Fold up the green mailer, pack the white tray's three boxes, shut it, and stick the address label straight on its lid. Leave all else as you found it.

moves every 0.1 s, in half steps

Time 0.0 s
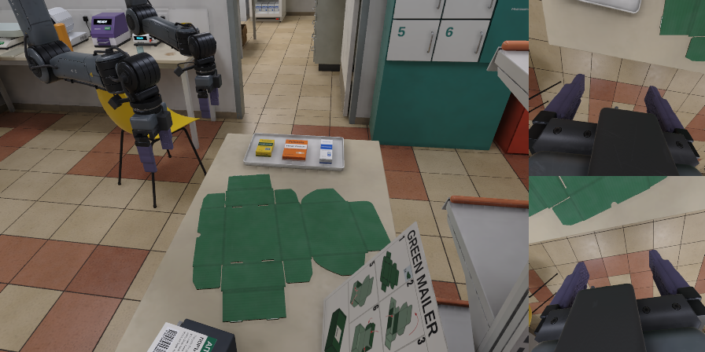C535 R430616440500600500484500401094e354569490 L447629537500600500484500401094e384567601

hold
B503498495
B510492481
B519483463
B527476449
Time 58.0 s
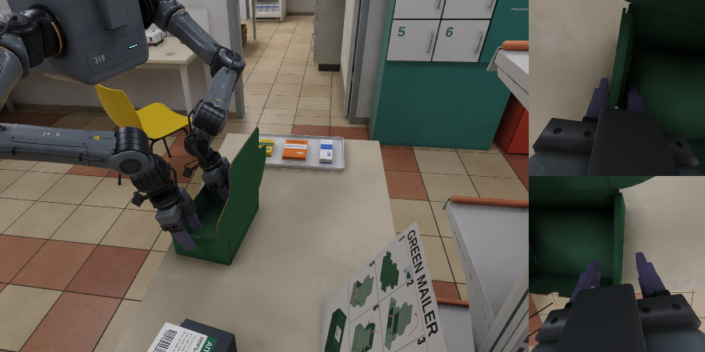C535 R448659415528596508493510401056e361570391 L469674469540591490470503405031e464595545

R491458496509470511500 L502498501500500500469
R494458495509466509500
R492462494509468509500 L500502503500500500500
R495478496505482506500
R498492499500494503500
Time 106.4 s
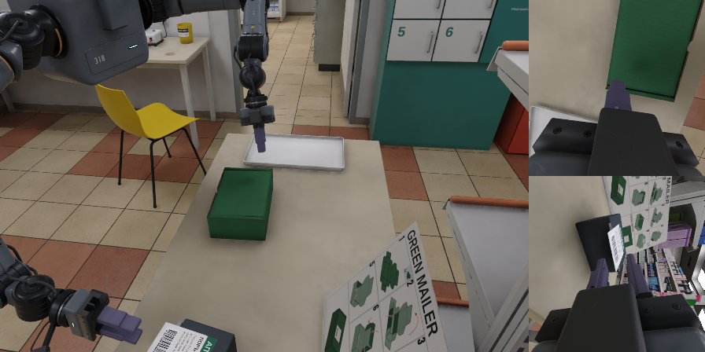C535 R433656349595519477518402494030e341579392 L491640485509592461401514510000e487548581

hold
hold
R526514494503500500500
R550524489
R555518492
R537510492500502500470
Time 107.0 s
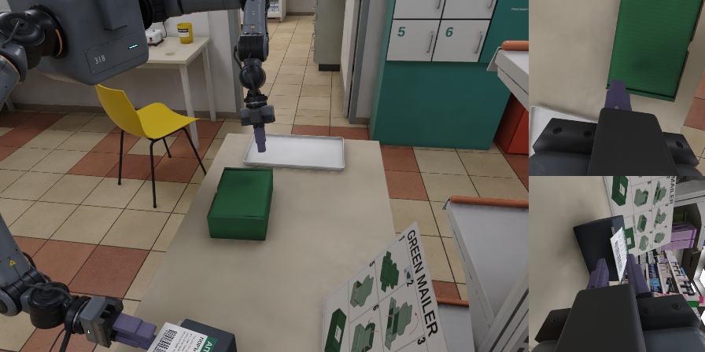C535 R442660348596519478518402493030e348585394 L491640485509592461401514510000e487548581

R516504494
R503502500500500500500
R500500500
hold
hold
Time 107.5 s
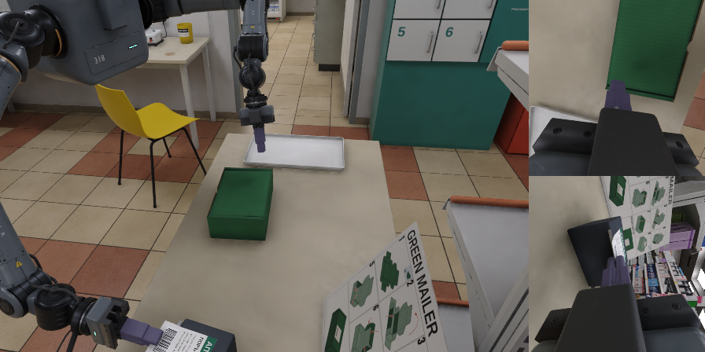C535 R444659347596517478516402494000e349586395 L491640485509592461401514510000e487548581

R494508505
R470492528
R445474559
R455472591502498501500
R498474602501496498500e474464491
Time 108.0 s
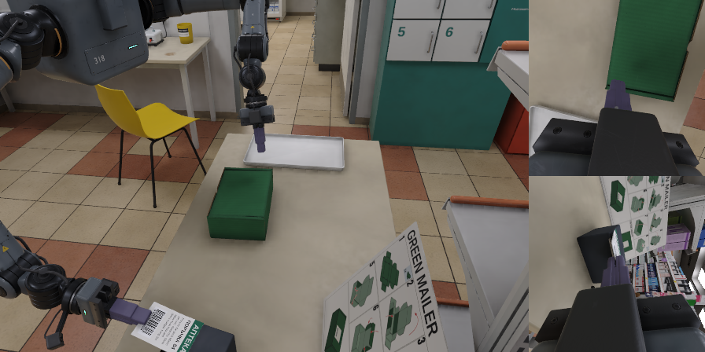C535 R436655358596519477518402494000e339577392 L490640485509592461401514510000e487548581

R529480610500492497500
R537484610500490497500
R531490608500492497500
R531488608500492497500
R535486609499490494500e523512502
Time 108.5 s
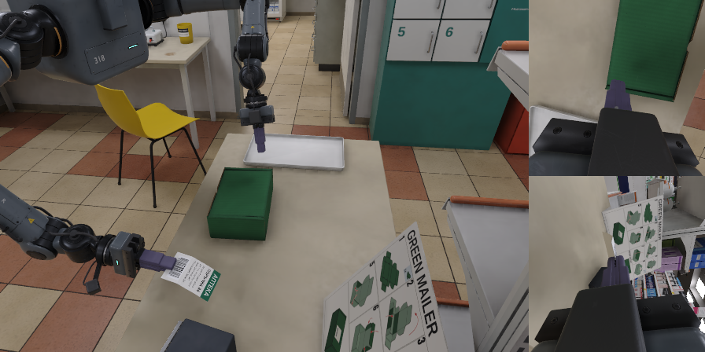C535 R445651388597516484516401495000e340576392 L491640485509592461401514510000e487548580

R535486606499490494500e530514502
R533488608501490496500e531520505
R532488607500492497500e534524507 L499502492
R532490607498492496500 L495508449
R532492607498490496500 L490514404
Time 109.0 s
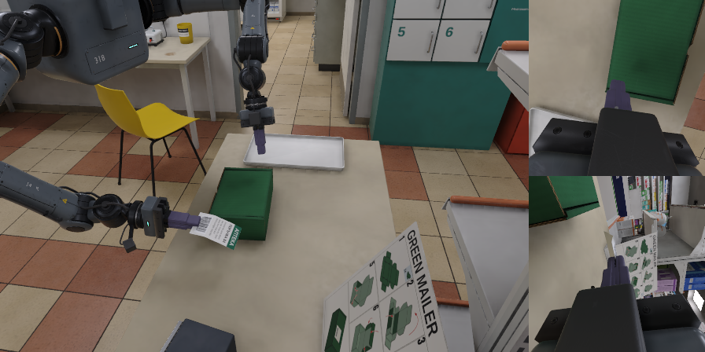C535 R455647418599512492512401497000e350582393 L491641480509592461401514510000e487549576

R530496605500492497500 L486516382
R527500606501492496500e551542525 L488514390e473514390
R528504611501490496500e557546531 L492508435
R529508610500492497500e555548537 L498502479
R528508611500496497500e555554544
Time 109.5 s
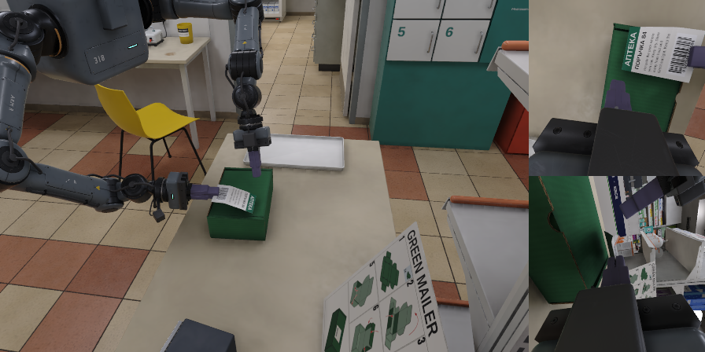C535 R463648448600509500509400499000e363594401 L488644458509592461401514510000e482552554

R525506602e549552548
R514504562
hold
hold
hold
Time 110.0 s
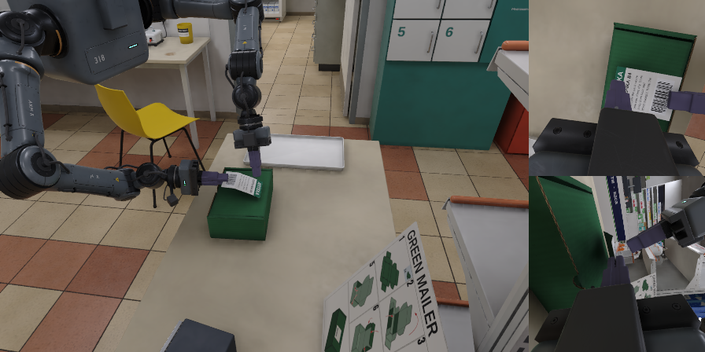C535 R467649462600508500508400499000e370602408 L488644458509592461401514510000e482552555

hold
hold
R500500500
hold
R499500502
hold
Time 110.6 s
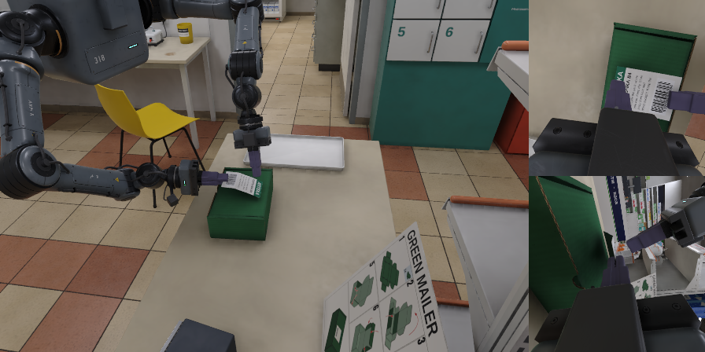C535 R467648462600508501508400499000e370602408 L488644459509592461401514510000e482552555

hold
hold
R498510499
R498522499 L500506500
R497526500 L499542494
R497522500 L498574489
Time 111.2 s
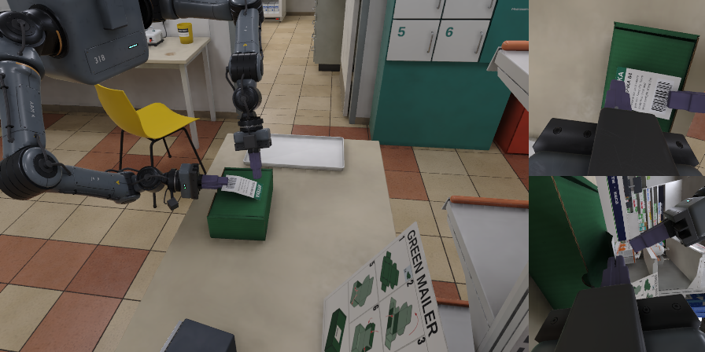C535 R466652462600508500508400499000e370604409 L488648458509592461401514510000e482555554

R497514500 L495564489
L497536493
L503520500
R500500500500500500514 L500514503
R498498499 L500512503
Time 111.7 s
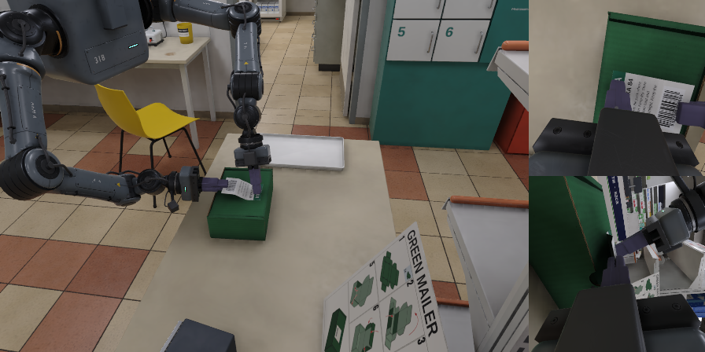C535 R466654462600508500508400499000e370604410 L488657456509592461401514510000e480562551

R497496500
R497494500
R500492500
R500494500
R493498500
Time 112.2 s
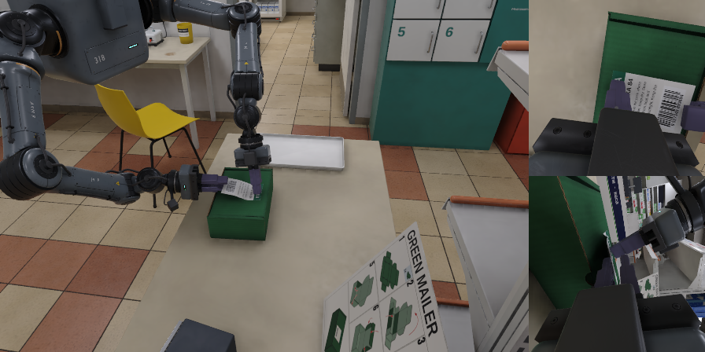C535 R466653462600508501508400499014e370604409 L488657456509592461401514510000e480562551

R457496498e461502489
R419492493e424502482 L500508503
R406488477e411488473 L496500502
R417482458500500500540 L490490500
R434478438500500500540 L469486502e502486501
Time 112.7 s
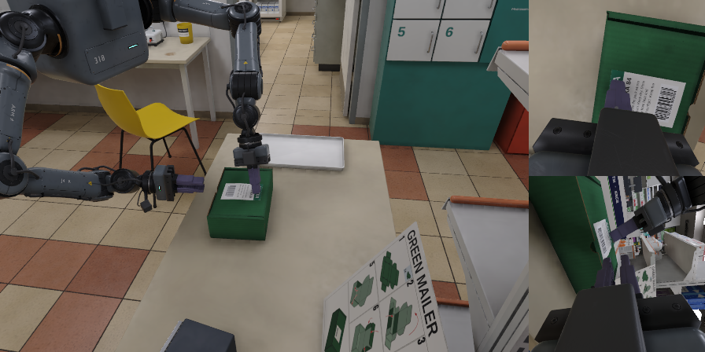C535 R447650457600509500509400499014e352601404 L487657457509592461401514510000e480561551

R447476423500498500540 L450488504e501486498
R455476416500498500540 L456502503e500500497
R460476422501500498500 L472516502
R475484453 L488518503
L496516505
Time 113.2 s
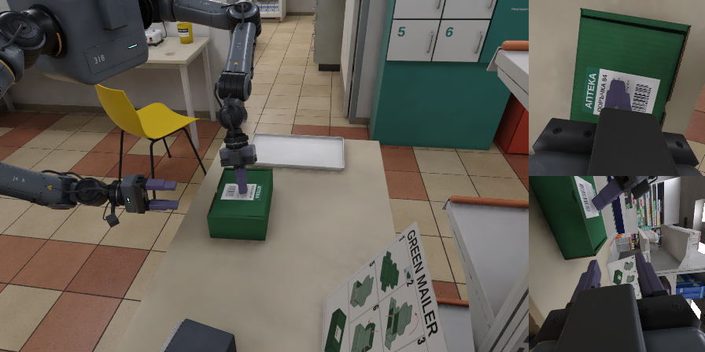C535 R435644438600509501509400499054e338585395 L477658457509592461401514510000e480561551

hold
hold
L499498504
L492488504
L470484503
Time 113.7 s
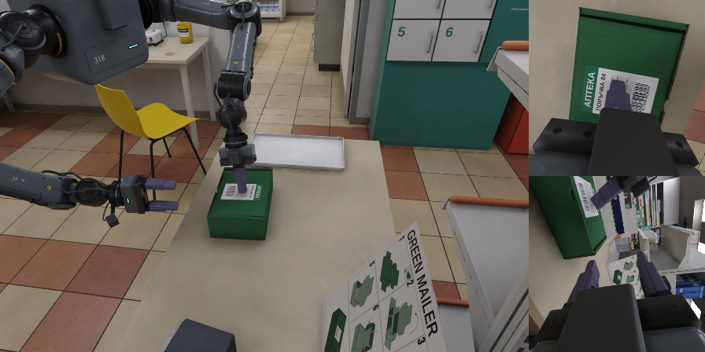C535 R436644438600509501509400498060e338585395 L477657458509592461401514510000e480561552

L452488502
L456502503
L472516502
L488520503
L496518502e498504496
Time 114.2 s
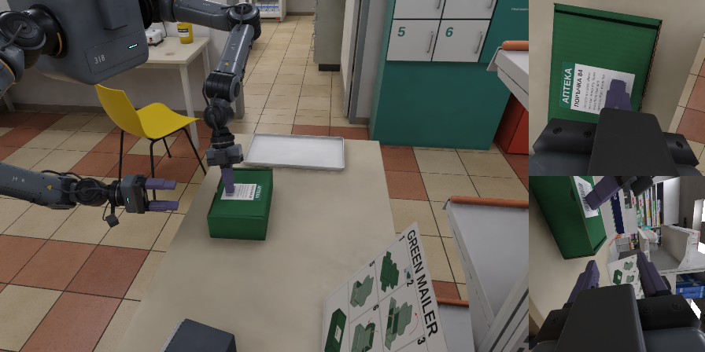C535 R436644438600509501509400498060e338585395 L468658459509592461401514510000e480563551

L499510502
L500502503
L501464508
L502422518500502500540
L501410543500500500540e521442547
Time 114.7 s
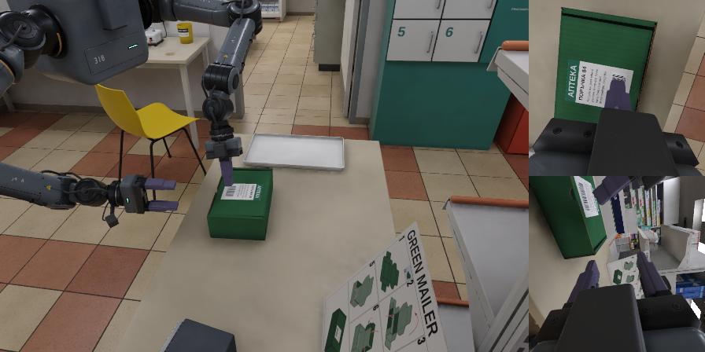C535 R435644438600509501509400498060e338585395 L468650461509592461402514510000e482557554

L497426569500500500540e523444564
L491442587502500501540
L489450598502500501540
L490454599500500500540
L491460592500500500528
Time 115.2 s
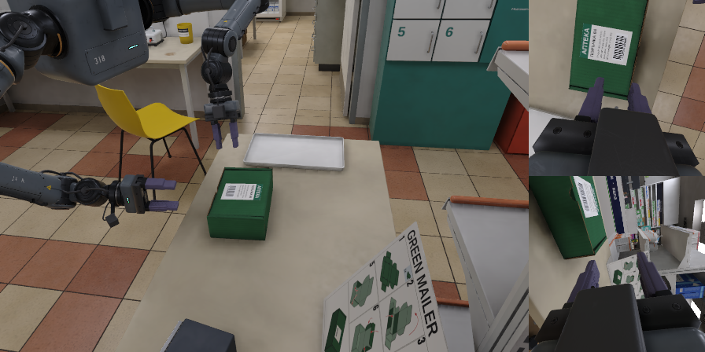C535 R436644438600509501509400498060e338585395 L466633484509592461401514510046e487546576

L494476557
L496492519
hold
L501500498
hold
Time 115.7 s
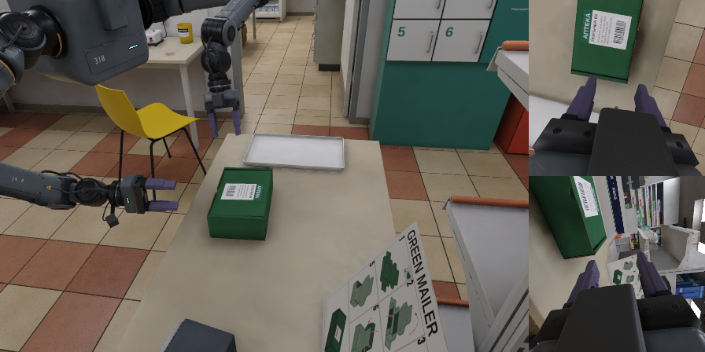C535 R436644438600509501509400498060e338585395 L465630492509592461401514510060e487544583

hold
hold
hold
hold
hold
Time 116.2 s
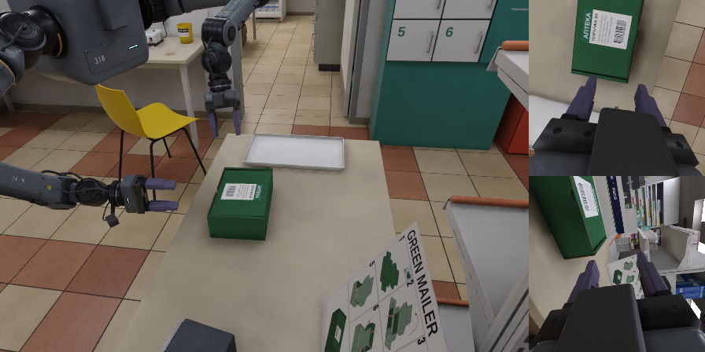C535 R436644438600509501509400498060e338585395 L465630492509592461401514510060e487544583

hold
hold
hold
hold
hold
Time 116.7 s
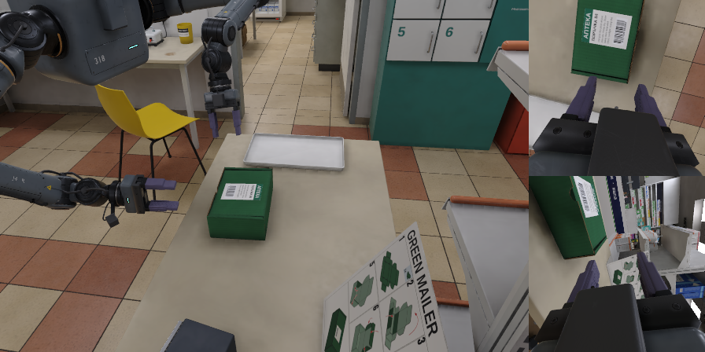C535 R436644438600509501509400498060e338585395 L465630492509592461401514510060e487544583

done
